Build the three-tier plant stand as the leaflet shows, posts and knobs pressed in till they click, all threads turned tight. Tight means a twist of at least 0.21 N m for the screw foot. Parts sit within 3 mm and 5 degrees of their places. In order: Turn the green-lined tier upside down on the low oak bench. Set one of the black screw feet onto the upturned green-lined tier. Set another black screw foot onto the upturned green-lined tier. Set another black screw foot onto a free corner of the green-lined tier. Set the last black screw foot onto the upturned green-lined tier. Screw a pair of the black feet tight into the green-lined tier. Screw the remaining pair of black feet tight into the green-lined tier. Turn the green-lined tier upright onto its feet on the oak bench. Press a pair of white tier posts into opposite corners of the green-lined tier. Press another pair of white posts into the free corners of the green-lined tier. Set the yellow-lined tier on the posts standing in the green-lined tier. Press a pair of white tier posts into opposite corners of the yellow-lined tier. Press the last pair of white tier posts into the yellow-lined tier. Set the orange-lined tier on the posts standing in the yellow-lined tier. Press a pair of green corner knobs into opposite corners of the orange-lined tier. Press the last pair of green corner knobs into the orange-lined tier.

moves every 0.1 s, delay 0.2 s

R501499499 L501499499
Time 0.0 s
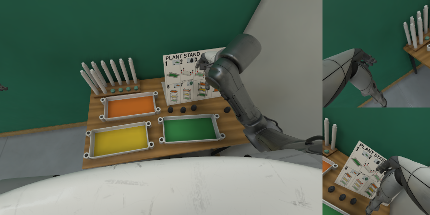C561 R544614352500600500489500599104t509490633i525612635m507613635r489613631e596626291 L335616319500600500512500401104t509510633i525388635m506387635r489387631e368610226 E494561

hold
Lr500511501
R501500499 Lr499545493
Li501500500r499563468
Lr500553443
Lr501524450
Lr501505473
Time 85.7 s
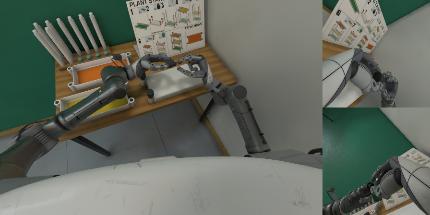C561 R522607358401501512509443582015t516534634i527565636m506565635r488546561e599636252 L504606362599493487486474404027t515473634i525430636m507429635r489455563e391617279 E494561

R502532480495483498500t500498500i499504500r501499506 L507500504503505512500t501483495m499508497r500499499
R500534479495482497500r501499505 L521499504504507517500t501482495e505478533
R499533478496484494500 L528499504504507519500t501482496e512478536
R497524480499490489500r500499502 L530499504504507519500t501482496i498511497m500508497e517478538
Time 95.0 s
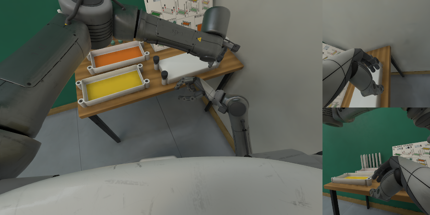C561 R520626339416554504471450581028t515529634i526573636m506573635r489544571e574643236 L560613373501600499438499422046t513480634i526418635m507418635r489457571e458545332 E494561

hold
hold
R509498499500498497500t500498500i500501500m500501500e522497505 L492500499500496500500t500499500m500501500
R521497500501496495500t499495500i500504500m500505500e544492509 L484501498500492500500t501497500i500503500m500503500
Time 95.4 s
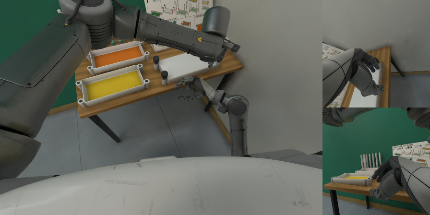C561 R520627339416554503471450581028t515529634i526573636m506573635r489544571e573644236 L560613373501600499438499422046t513480634i526418635m507418635r489457571e458545332 E494561

R535497501501494492500t499494500i500505500m500506500e556487514 L476503498500487500500t500495499i499502500m499502499
R543497501502493490500e554484517 L470504497500484500500t500499500i500500501m500501500
R549496503502491487500e554480520 L465505498500482500500
R551495506502491485500e553477524 L463506497500480501500t500494500i500503500m500503500r500500499
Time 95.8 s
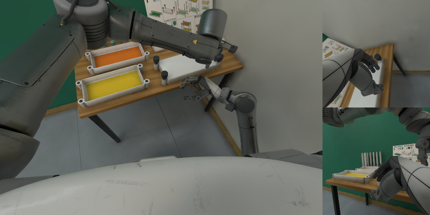C561 R530626339421561499462452579038t514524634i526577636m506578635r489544571e593639241 L553614372501600499449500414041t514477634i526420635m507420635r489457571e451546333 E494561

R551494514502491484500e549474531 L462506497500480501500t500500501i500502499m500501500r500500501
R547494522502492483500e542473538 L462506497500479501500t500496500i499504500m500502500r500500501
R539494533503493482500 L462505497500479501500t500502500i500500501m500500501
R531495541503495482500 L462506497500480501500i500500501
